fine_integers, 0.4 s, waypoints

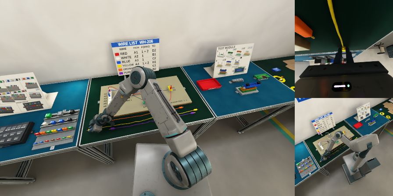R 288 568 868, -17 72 -67, -97 -23 0, 12. Base. Camera -1 152 1604, 62 2 -78, 3 -100 0
28798,56850,86788,-19513,15408,8620,1173,0,0,0

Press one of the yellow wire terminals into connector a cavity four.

28776,56805,86772,-19484,15375,8646,503,0,2,3
